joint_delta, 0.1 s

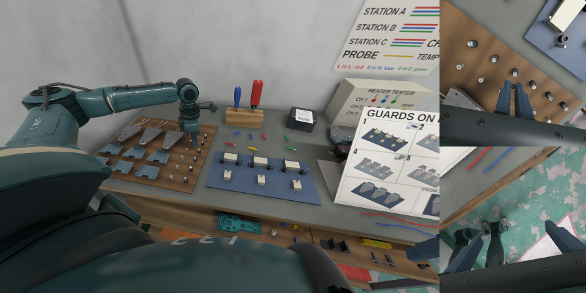R joints 64 77 -59 127 89 -98 48, 346 -320 110, 0 0 -100, 0 -100 0, 110. L joints 86 68 -89 104 87 -87 -14, 440 346 71, 1 0 -100, -77 -64 -1, 9. Torso joints 376. Base. Head 29 43. Camera 101 41 460, 64 36 -68, 49 -87 0

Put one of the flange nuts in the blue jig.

R501500500500501500500500 L522425476499505509580497
